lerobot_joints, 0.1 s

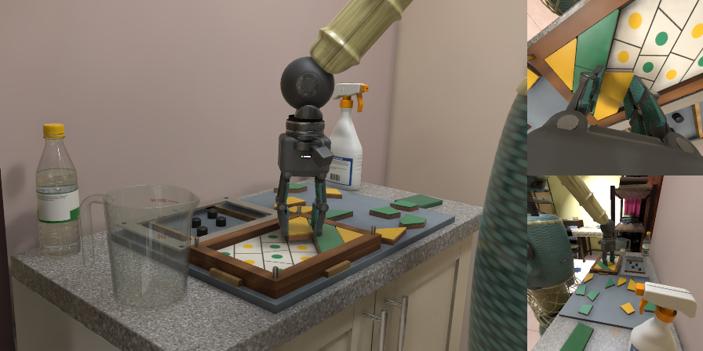R joints 157 -6 42 121 -17 -39 85, 492 123 59, -1 1 -100, 50 87 0, 43. Torso joints 478. Camera -199 655 339, 81 -54 -23, -54 -84 3
{"j1.pos": 157.0, "j2.pos": -5.7, "j3.pos": 42.3, "j4.pos": 121.1, "j5.pos": -16.9, "j6.pos": -39.2, "j7.pos": 84.5, "grip.pos": 38, "t1.pos": 477.9}

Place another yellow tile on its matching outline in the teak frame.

{"j1.pos": 157.0, "j2.pos": -5.7, "j3.pos": 42.3, "j4.pos": 121.1, "j5.pos": -16.9, "j6.pos": -39.2, "j7.pos": 84.4, "grip.pos": 48, "t1.pos": 477.9}
